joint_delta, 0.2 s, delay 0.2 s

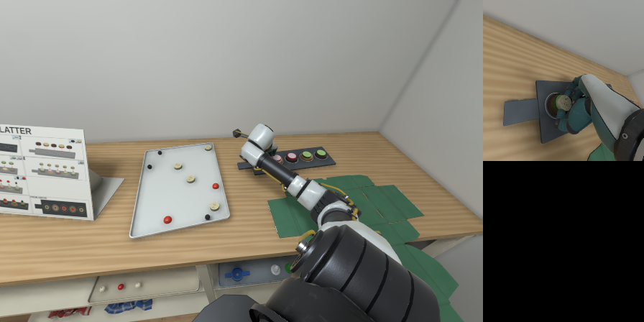R joints 9 51 94 16 -87 71, 425 -593 30, 0 0 -100, 34 -94 0, 17, tips 17 25 107, 17 68 108, 6 45 63, -10 42 56, -22 42 51. Torso joints 338. Base. Head -46 40. Camera 70 -67 586, 50 -55 -67, -72 -69 3

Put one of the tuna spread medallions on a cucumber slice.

R505496493496503494485t500504499i501495498m500500501r500499501l500500500 B500500500
